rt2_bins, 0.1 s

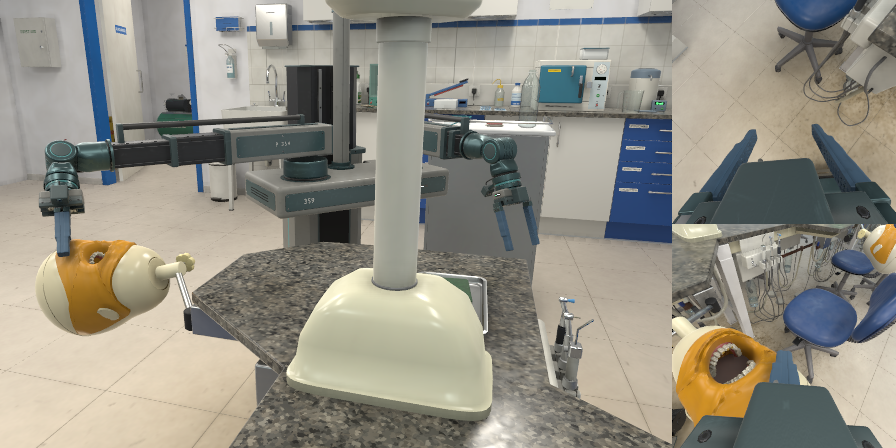R 284 -822 816, 76 -9 -65, -12 -99 0, 0. L 570 171 756, 42 1 -91, 0 -100 -1, 80. Camera 1398 -809 1160, -84 46 -28, 48 88 0

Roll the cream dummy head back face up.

0 127 129 129 127 127 127 255 128 127 128 128 128 128 0
